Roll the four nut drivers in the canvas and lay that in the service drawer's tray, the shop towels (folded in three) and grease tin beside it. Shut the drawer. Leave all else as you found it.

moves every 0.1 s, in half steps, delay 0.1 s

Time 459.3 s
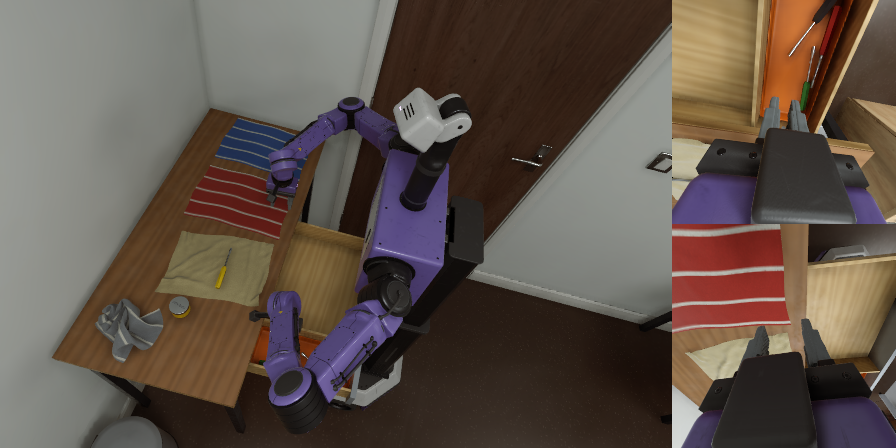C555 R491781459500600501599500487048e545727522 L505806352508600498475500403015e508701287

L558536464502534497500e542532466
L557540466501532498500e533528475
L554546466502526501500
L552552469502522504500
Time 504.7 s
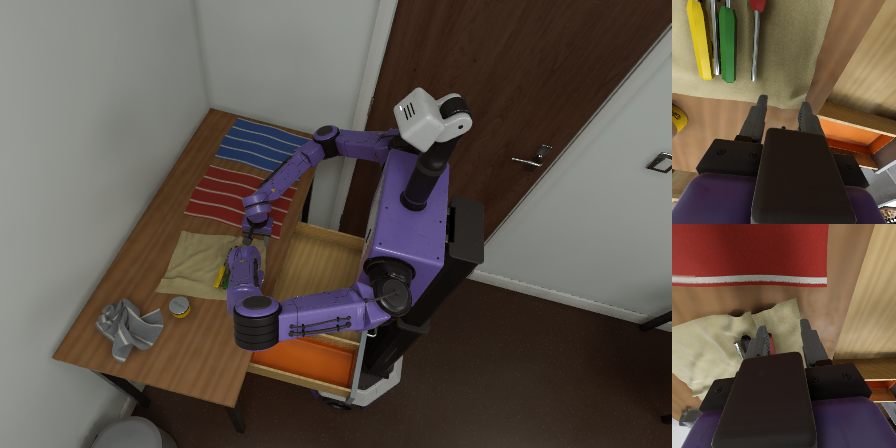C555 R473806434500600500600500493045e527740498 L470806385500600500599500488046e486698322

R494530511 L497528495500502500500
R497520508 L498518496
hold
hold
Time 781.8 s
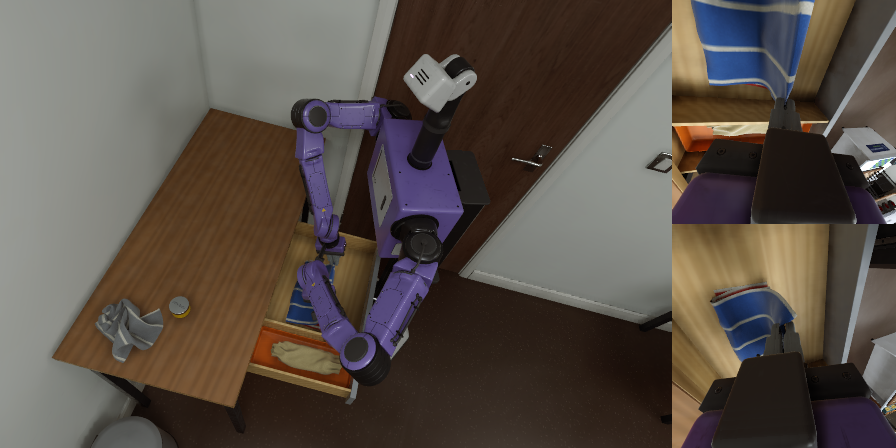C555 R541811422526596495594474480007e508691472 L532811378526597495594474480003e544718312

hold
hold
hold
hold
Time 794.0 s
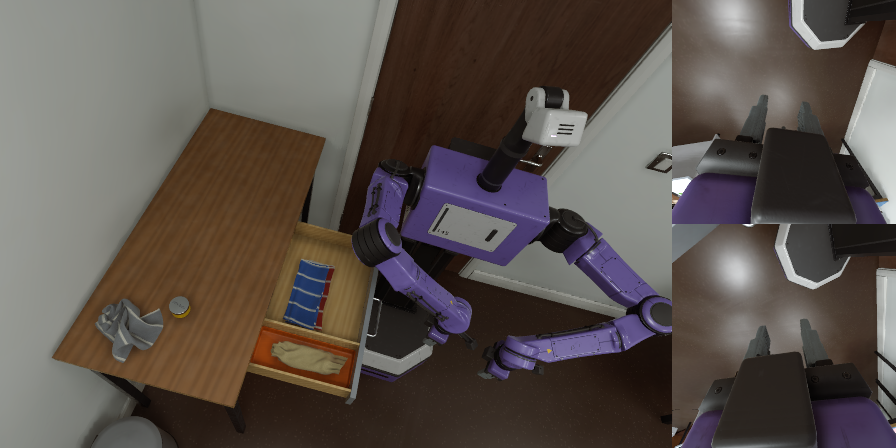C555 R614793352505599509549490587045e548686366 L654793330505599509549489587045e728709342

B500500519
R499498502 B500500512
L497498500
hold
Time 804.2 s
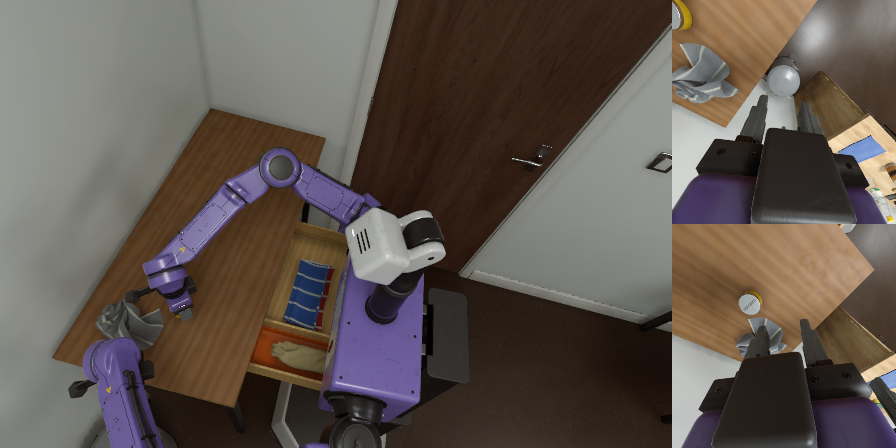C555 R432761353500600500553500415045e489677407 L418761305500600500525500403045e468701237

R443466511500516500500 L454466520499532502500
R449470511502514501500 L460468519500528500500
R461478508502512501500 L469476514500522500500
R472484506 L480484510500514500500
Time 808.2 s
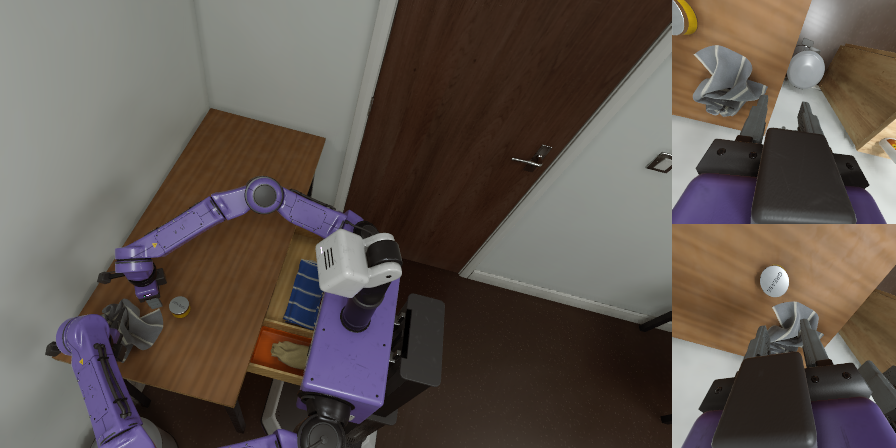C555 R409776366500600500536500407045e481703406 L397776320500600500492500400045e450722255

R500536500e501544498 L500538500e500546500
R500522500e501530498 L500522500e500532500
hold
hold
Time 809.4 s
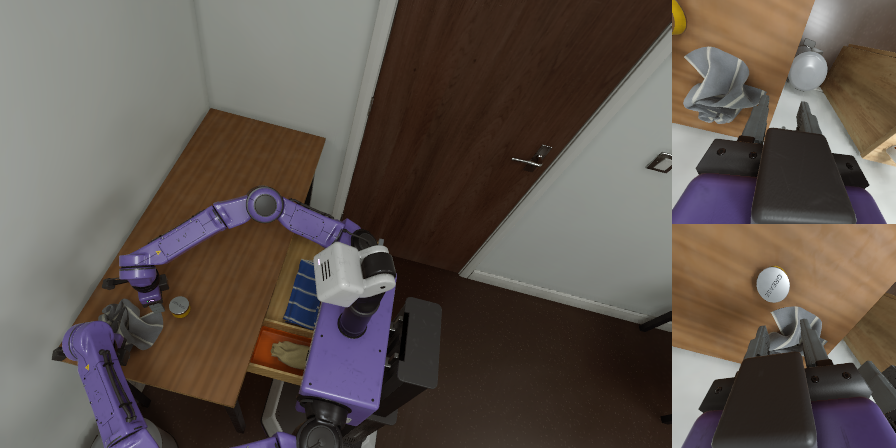C555 R409784366500600500536500407045e481711406 L396784320500600502492502400042e450731255

R485526493500494500500 L474528533522508497500
R483530492500494500500 L472534536527510495495
R483534492500494500500 L472536536527510495500
R485534493500494500500 L474534536525510497500
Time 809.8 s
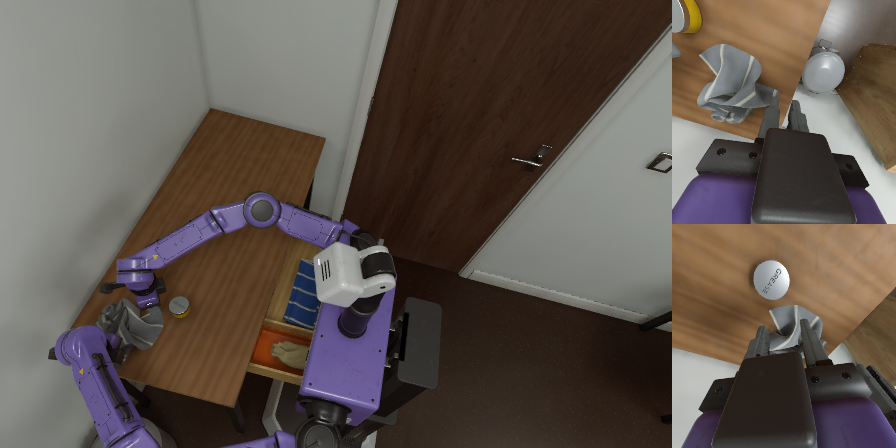C555 R407788365500600500538500408045e479714404 L392788326503599514487514402017e449736258

R487534495500494500500 L478534534522508497500
R489534494 L483534532520506498500
R492536494500496500500 L485536529517504498500
R492536494 L487534526516504500500
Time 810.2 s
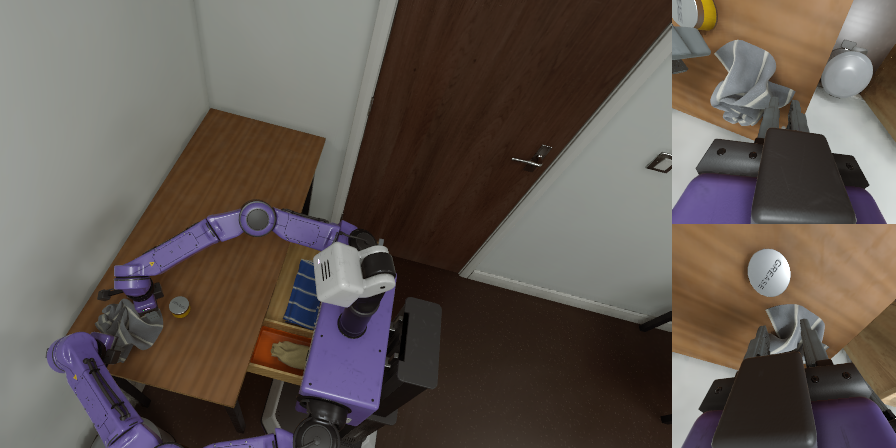C555 R404794363500600500542500409045e477720400 L388795332507596527482528406017e448742262

R494536495 L490532523513504500500
R495532496499498502500 L492528519510502500500
R498526499 L495522513
R498516499 L498516509504500501500
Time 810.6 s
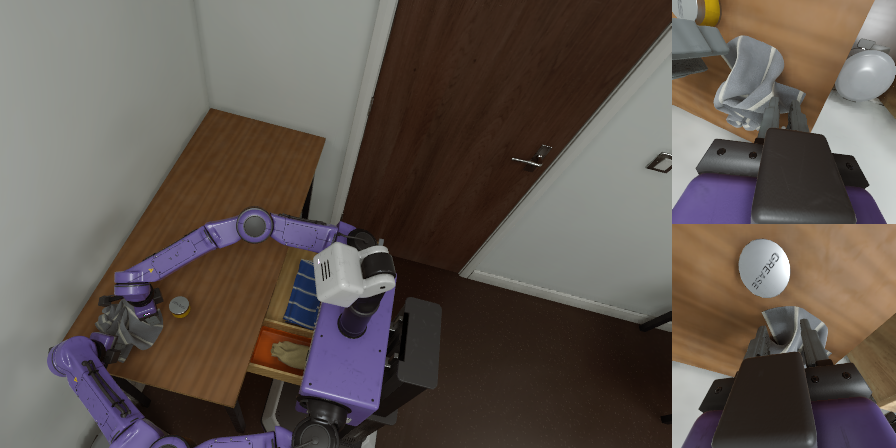C555 R403801362500600500543500410045e476724399 L386801336509593535480536409017e448746266

R500510500 L499510504
hold
hold
hold
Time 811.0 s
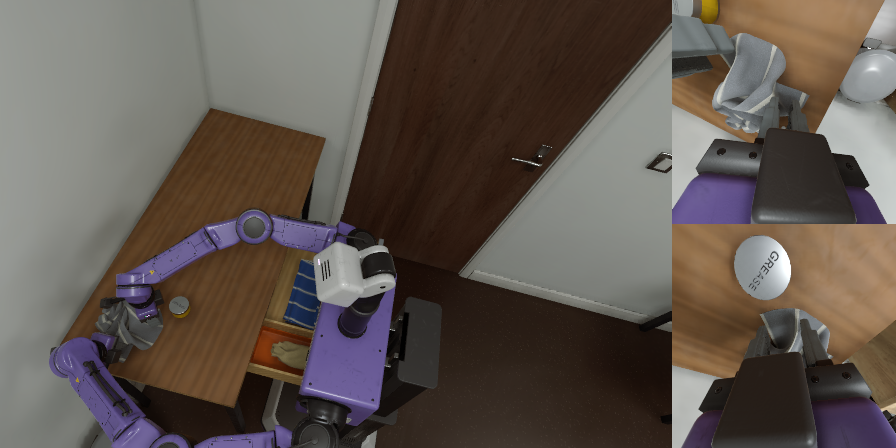C555 R403803362500600500543500410045e475726399 L386803337508593537480538409017e448747266

hold
R500502500 L500502500
R500506500 L500504500
R500510500 L502508501e502512501
R500512500 L502510501
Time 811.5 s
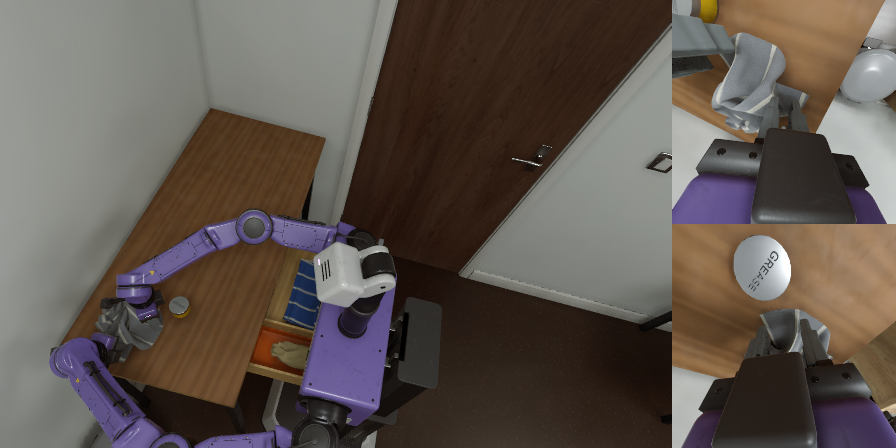C555 R403804362500600500543500410045e475726399 L386804337508593537480538409017e448747266

R500512500 L502512501
R500512500 L500514500
R500512500 L500514500
R501514498 L500512500499502502500
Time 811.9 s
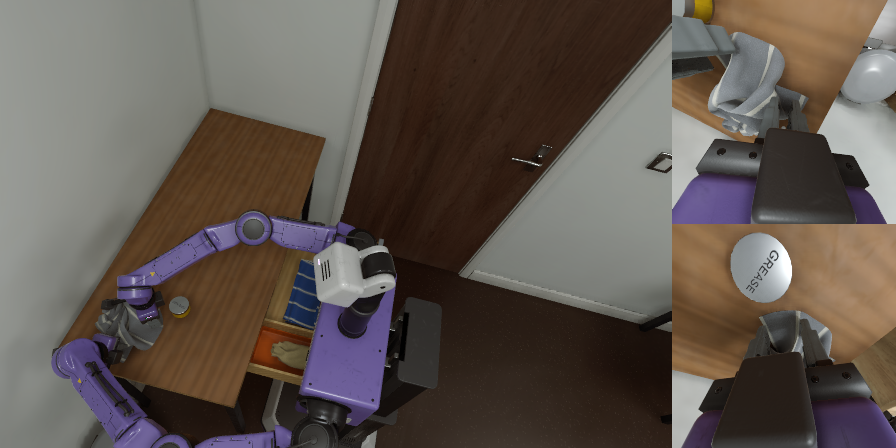C555 R403806362500600500543500410045e475727399 L386806337508593537480538409017e448749267

R501514498 L500512500
R500512500 L500512500
R500512500 L502512501
R500512500 L502512501
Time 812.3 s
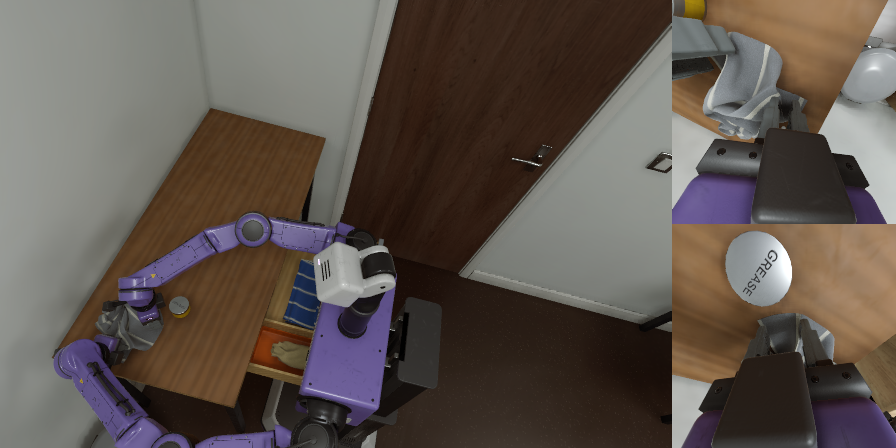C555 R403808362500600500543500410045e475729398 L386808337508593536479537409017e448750267

R502512501 L502512501
R502512501 L500512500
R502512501 L500510500
R500510500 L500508500
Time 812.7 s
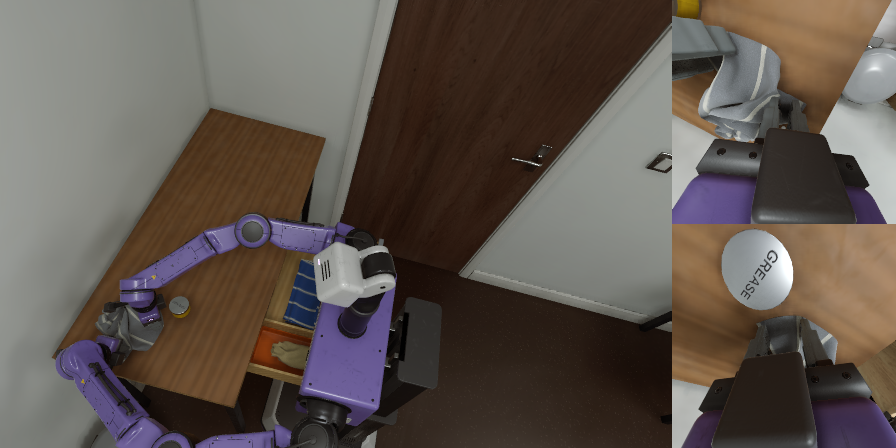C555 R403811362500600500543500410045e475730398 L386810337508593536479537409017e448751268

hold
L500504500
hold
L500500500
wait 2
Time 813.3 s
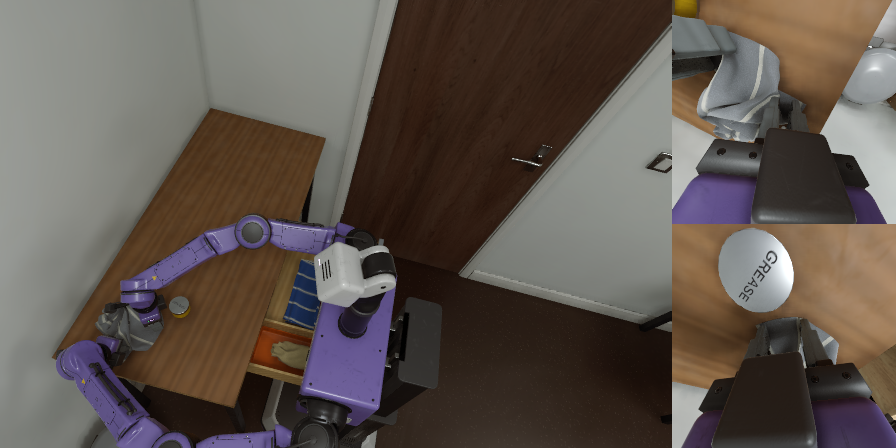C555 R403812362500600500543500410045e475731398 L386811337508593536479537409017e449751268

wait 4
R500502500
R500504500
R500506500
R500506500
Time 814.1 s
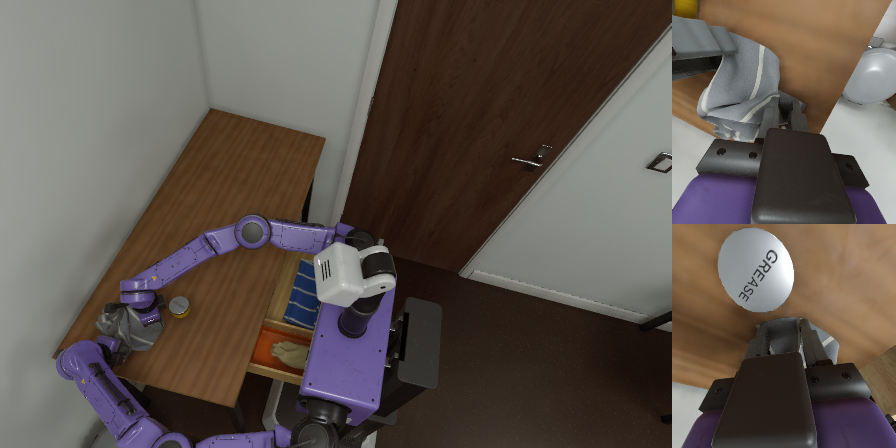C555 R403812362500600500543500410045e474731398 L386811337508593536479537409017e449751268

R500508500
R500508500501498498495
R501508498
R502508497501500498492
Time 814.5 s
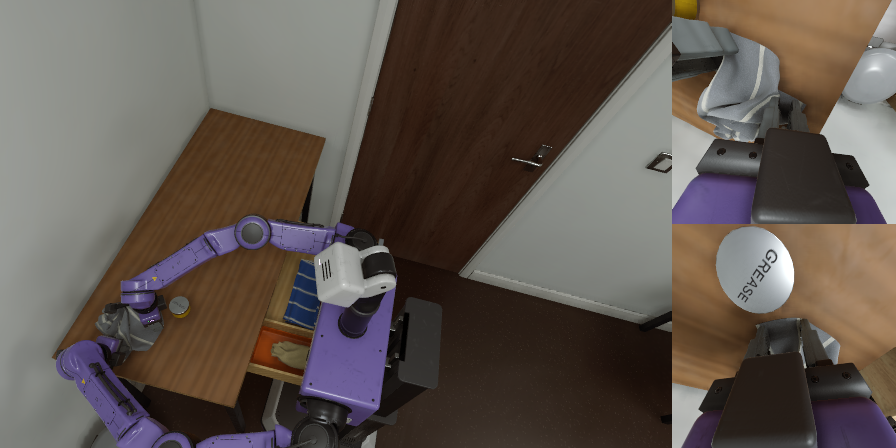C555 R403812362500600500543500410044e474732398 L386810337508593536479537409017e449751268

R504508495
R505508494500500500495
R505508491
R505506491498500499495
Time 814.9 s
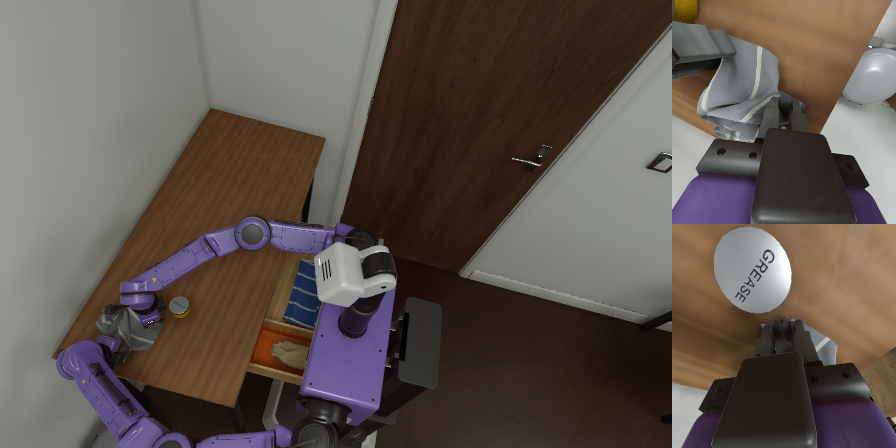C555 R403812362500600501543501410031e474731397 L386811337508593536479537409017e449751268

R505506491
R505508494500500500495
R505508494
R505506494500500500495
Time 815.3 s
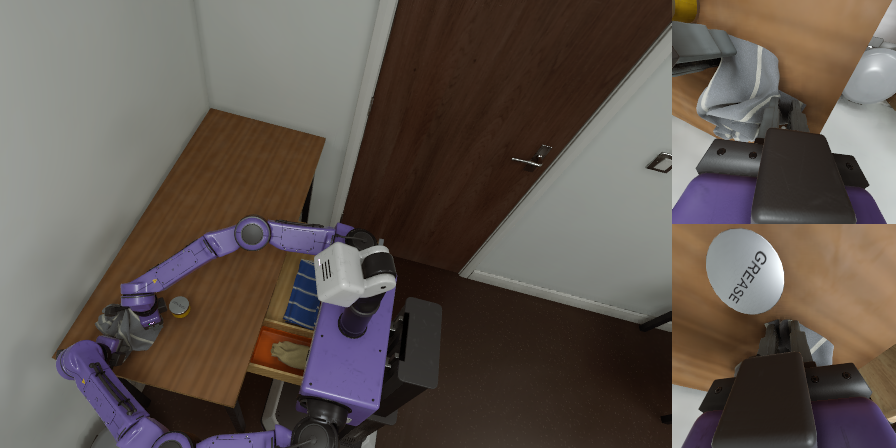C555 R404812360500600500543500410021e474731397 L386811337508593536479537409017e449751268

R503506492
R503506492500500497492
R505508491500500497492
R506506489500500500495
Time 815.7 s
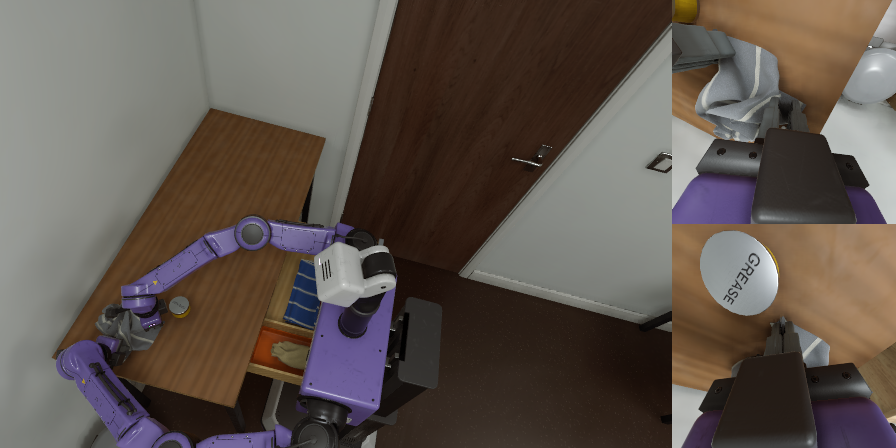C555 R404812359500600500543500410006e474731397 L386811337508593536479537409017e449751268

R506506489
R506506492
R505506494
hold
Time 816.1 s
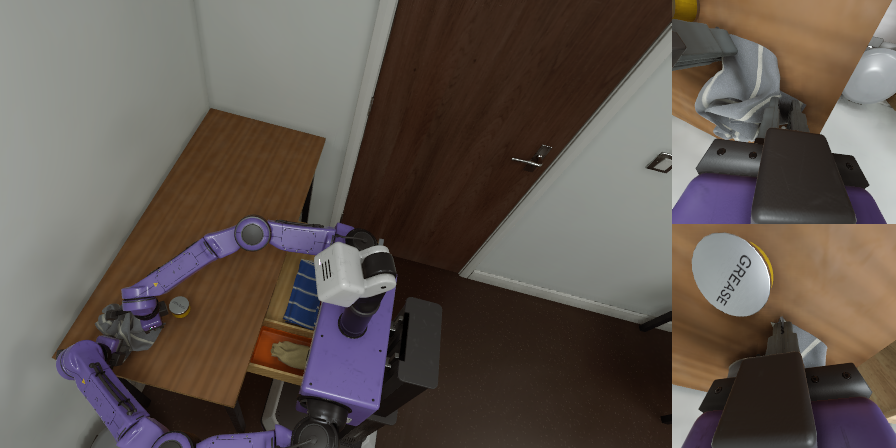C555 R405812358499600501544501410003e474730396 L386811337508593536479537409017e449751268

hold
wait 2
R500504500498502499500
R502502501498506499500
R502498501496512499500 L500502500
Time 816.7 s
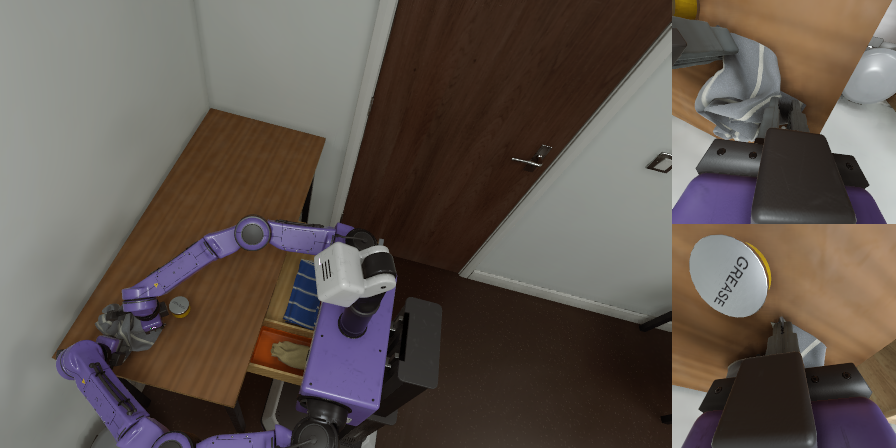C555 R405812358499600500543501410003e474730396 L386811337508593536479537409017e449751268

R502492504496516499500
R501486506493522499500 L500502500501498498500
R501482508493526499500
R501482508493528499500
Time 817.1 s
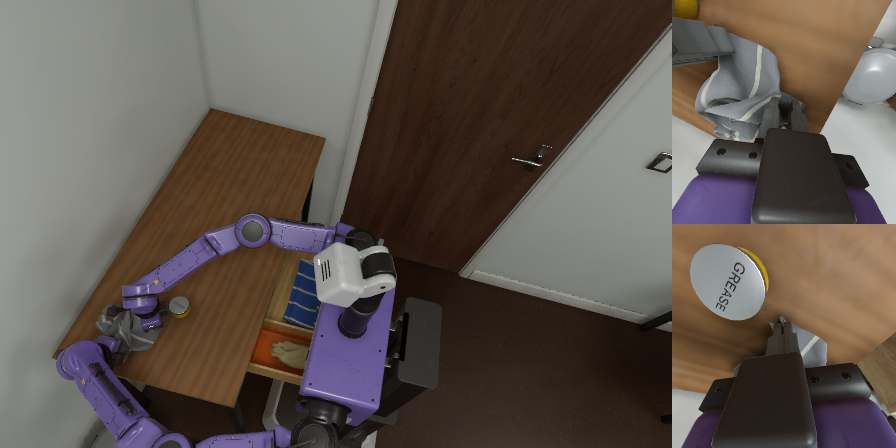C555 R405811358500600498535498406003e475729399 L386811337508593536480537409017e449751268

R500484510493530499500
R500484510491530498500
R501484511491530498500
R501486511491532498500
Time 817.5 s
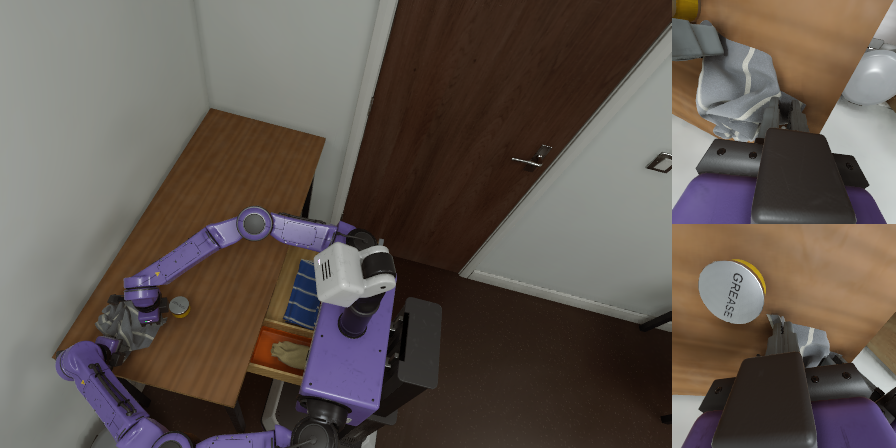C555 R405808360499600493517493402003e475727403 L386811337508593537480538410016e449751268

R500488513492532497500
R499488514491534495500
R498488516490534497500
R498488516490534497500
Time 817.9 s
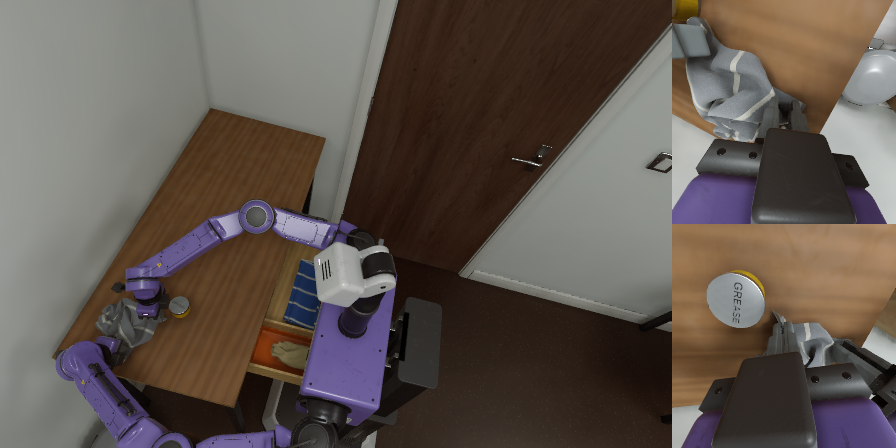C555 R406806362499599488497488401003e476726407 L386811337508593537480538409016e449751268

R496490518490534497500
R496492518490532497500
R496494515492530497500
R499496512494522498500
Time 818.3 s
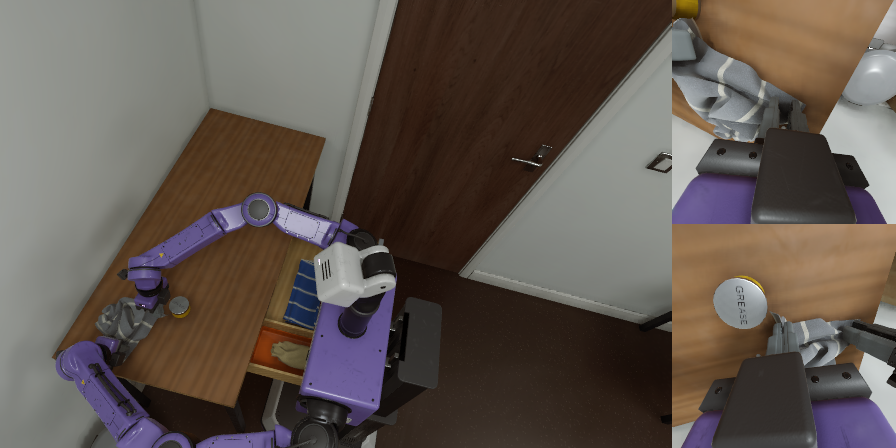C555 R405804365497598482476482405003e478725412 L386811337508593537480538409016e449751268

R499496507497514498500
hold
R499498502498504499500
hold
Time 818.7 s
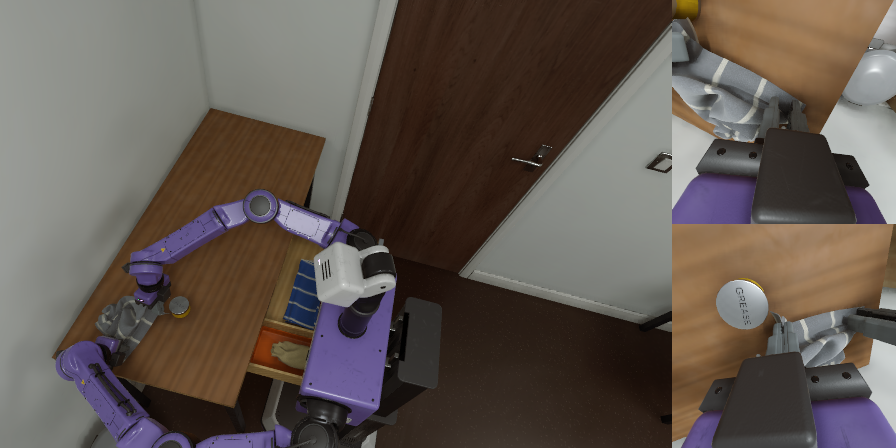C555 R405803367497598479466480408003e478725414 L386811337508593537480538409016e449751268

hold
R499500502499500502500 L502502501499502502500
L503500500496502502500
R500498500495502503500 L505494497495504503500
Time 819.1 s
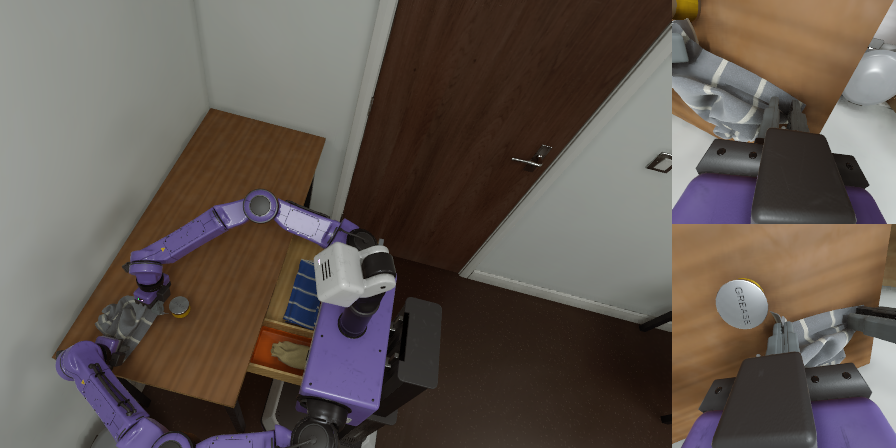C555 R405803367497598479465479409003e479725414 L386811337508593537480538410017e449751268

R500496500492502504500 L508490496491506505504
R500496500488502503500 L511486496488510506500
R500496500485502503500 L512484497484514508506
R500498500483502505500 L511484496481514508500
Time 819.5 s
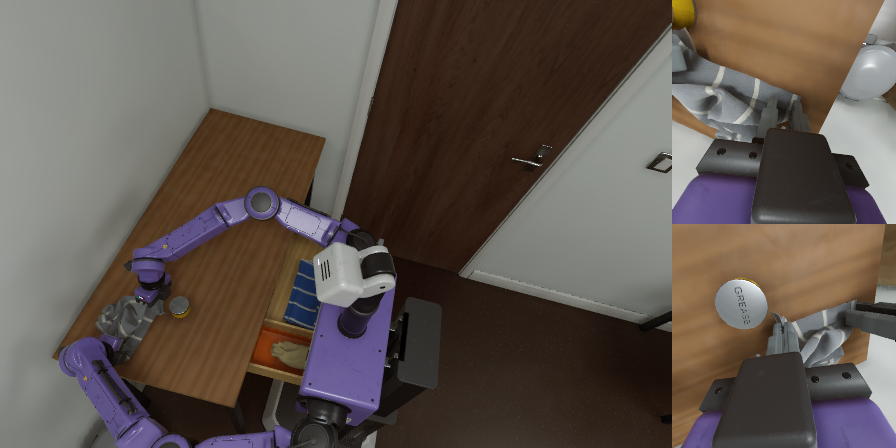C555 R405802367494597475465474410003e479726417 L387809337507595531475532409021e448749267

R500498500483502505500 L510488497481516508510
R500500500482502504500 L509488505478516508500
R500500500482502504500 L511490509477518507509
R500502500482502504500 L510492513477516507500
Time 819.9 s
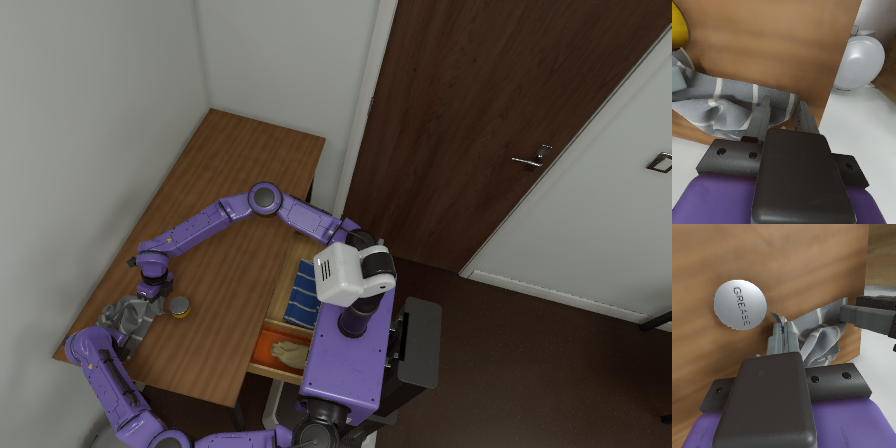C555 R404802367492593465464465414003e481728422 L389807336504598519465520408037e448746268

R500502500485502503500 L509494512479514507500
R500502500489502501500 L505498509483512505500
L503500505489508504500
R501502498 L502506501493506502500
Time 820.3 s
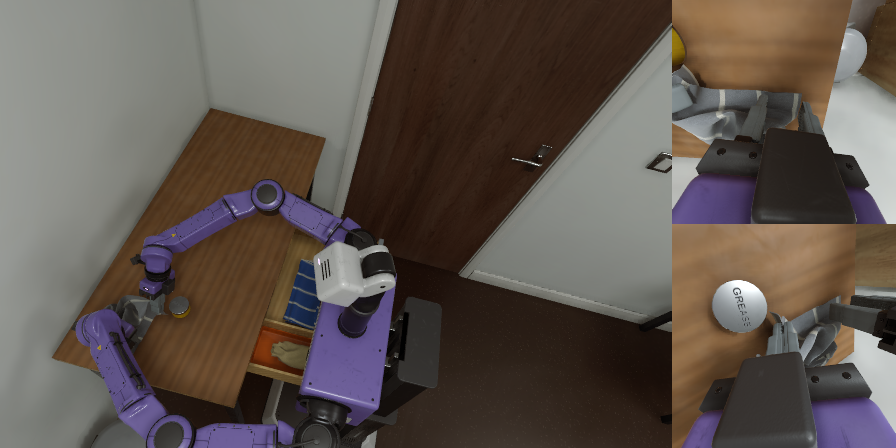C555 R404802367490589457464456418003e483730426 L391806339501600506456506410046e447743274

L500510500494504501500
L499516502494502501500
R500502500 L498520503494502501500
R498502499 L498522503
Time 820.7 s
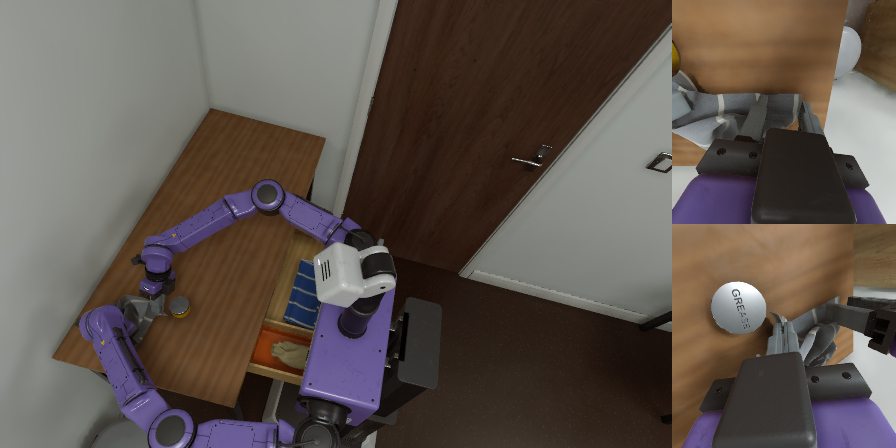C555 R405803367489589456464455418003e483731427 L391807339500600502454502411046e448743277

L497520500
R500500497 L497516500
L497512500
hold
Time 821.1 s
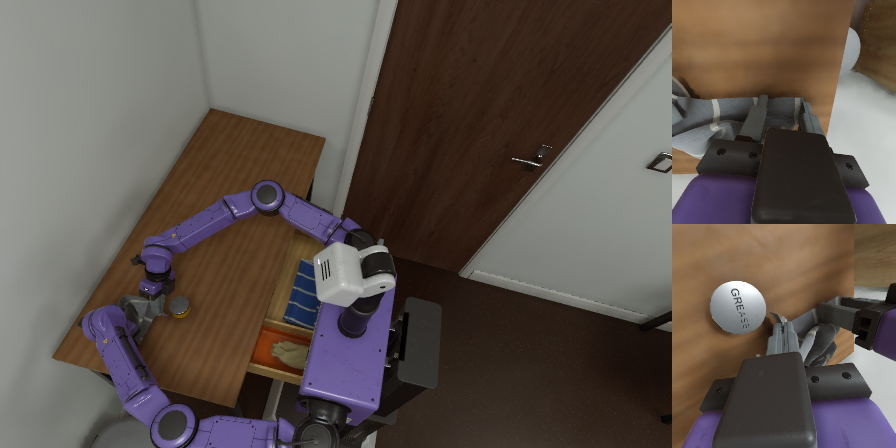C555 R404803366490589456464455418003e483731426 L390811339500600500453500412046e448745279

hold
hold
L501500498500500500496
L502502501
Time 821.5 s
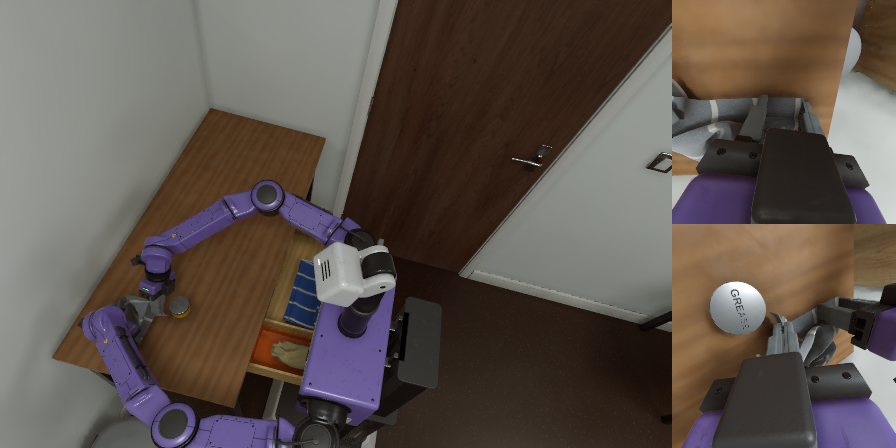C555 R404803366490589456464455418003e483731426 L390812339500600500453500412046e448745280

L503504502
L502506504
L502506501
L502508501
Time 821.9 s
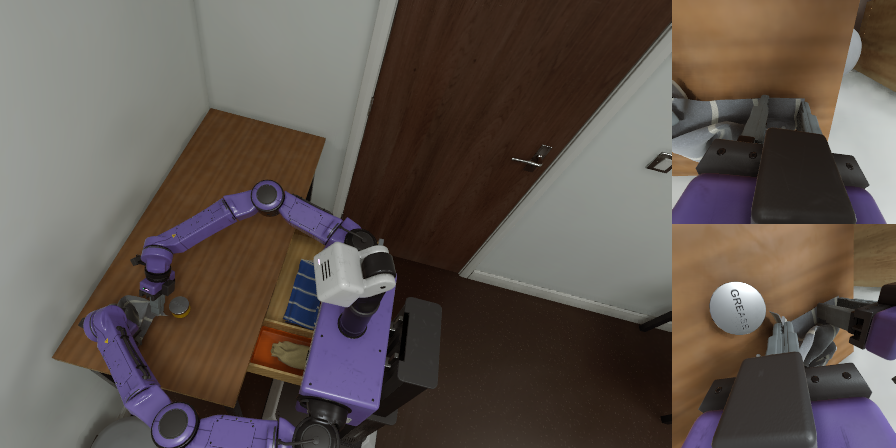C555 R404803366489589456464455418003e483731426 L390812340500600500453500412042e448746280

hold
L502506501
hold
hold
hold
hold
hold
hold
hold
hold
hold
hold
hold
hold
hold
hold
hold
L500508500
hold
L500506500
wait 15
L500508500
hold
L500506500
hold
hold
hold
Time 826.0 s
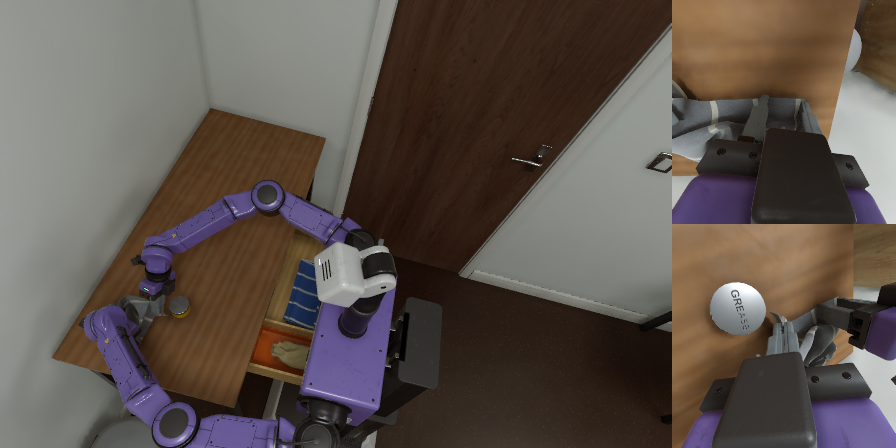C555 R404803366489589456464455418003e483731426 L390812340500600500453500412042e448746280

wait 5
L500508500500500500497
L502506501500500500509
hold
hold
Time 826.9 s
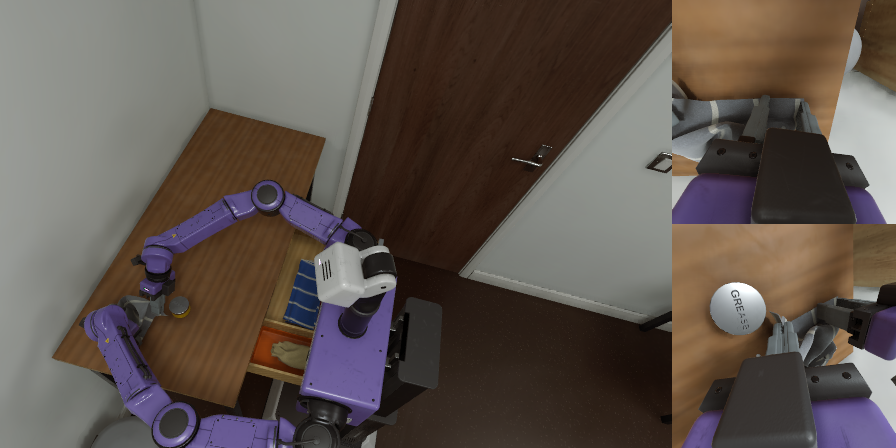C555 R405803366489589456464455418003e483731426 L390812340500600500453500412041e448745280

L500508500500500500496
L502506501
L502506504500500500495
L503506505
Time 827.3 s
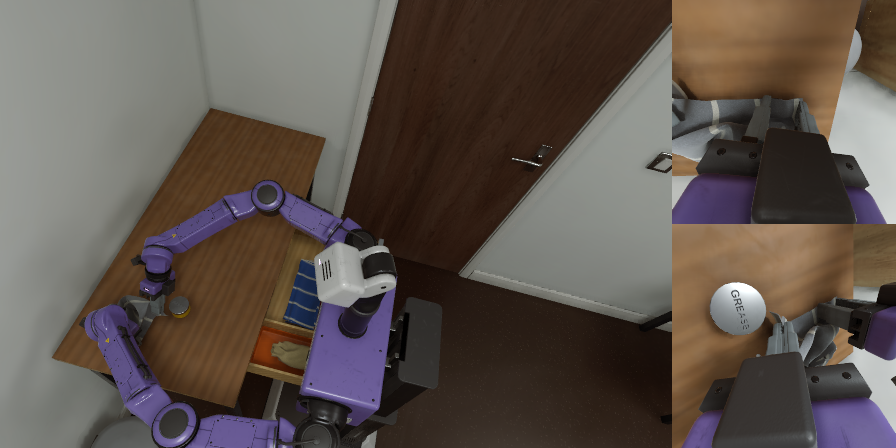C555 R405803366489589456464455418003e483731426 L390812340499600500453500412032e448745280

L502508507500500500495
L504506508
L504506508500500497495
L504506508
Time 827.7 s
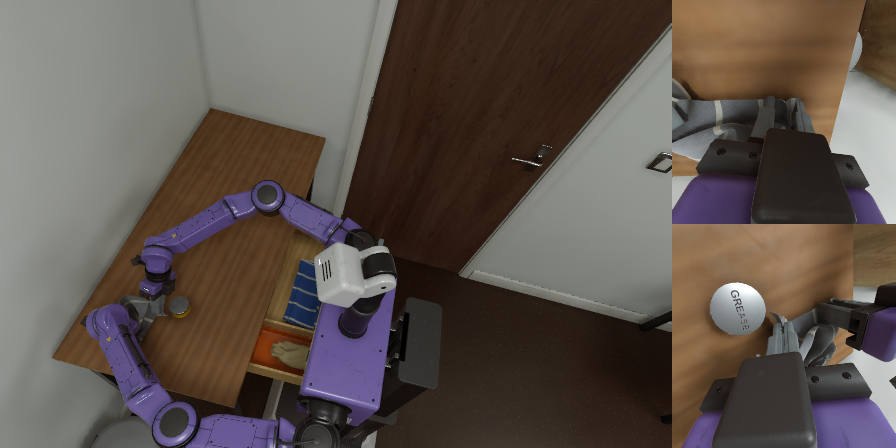C555 R405803366489589456464455418003e483731426 L391812341499600500453500412022e448745280

L503506505500500500495
L503506505
L503506505500500500496
L504506508
